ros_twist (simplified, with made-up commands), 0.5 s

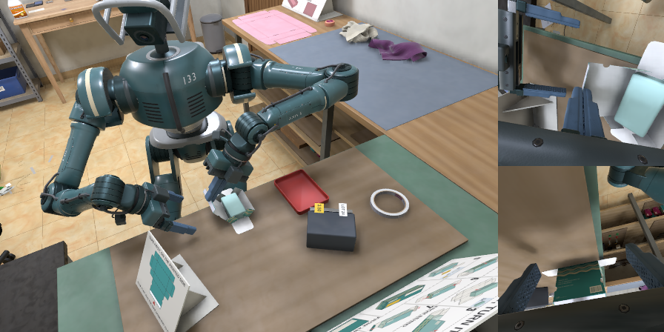R 412 -20 46, -15 65 -74, -98 -22 0, 110. L 413 59 90, 14 -61 -78, -16 76 -63, 0. Base. Camera 1005 97 693, -74 9 -66, 20 98 -9

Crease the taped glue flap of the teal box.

right_twist: {linear: {x: 0.000, y: 0.000, z: 0.000}, angular: {x: 0.00, y: 0.00, z: 0.00}}
right_gripper: {position: 0.110}
left_twist: {linear: {x: -0.002, y: 0.007, z: -0.011}, angular: {x: -0.67, y: -0.15, z: -0.02}}
left_gripper: {position: 0.000}
cmd_vel: {linear: {x: 0.000, y: 0.000}, angular: {z: 0.000}}
